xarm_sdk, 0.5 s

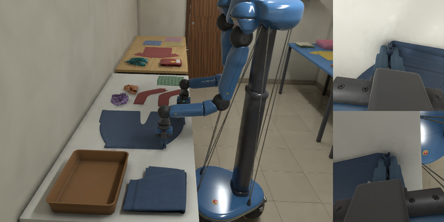R 324 -174 15, 1 0 -100, -99 10 -1, 9. L 458 248 16, 0 0 -100, 100 -3 0, 9. Base. Camera 448 1634 950, 0 -89 -45, -100 -1 2
right.set_servo_cartesian([324.2, -173.9, 14.7, -179.7, 0.1, -95.9])
right.set_gripper_position(85)
left.set_servo_cartesian([457.5, 247.6, 15.5, 179.8, -0.2, 88.1])
left.set_gripper_position(81)
base.move(0.0, 0.0, 0.0)

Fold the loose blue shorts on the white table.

right.set_servo_cartesian([326.2, -174.6, 36.2, -177.3, 0.0, -95.9])
right.set_gripper_position(9)
left.set_servo_cartesian([454.4, 248.4, 26.8, 177.4, 0.0, 88.1])
left.set_gripper_position(43)
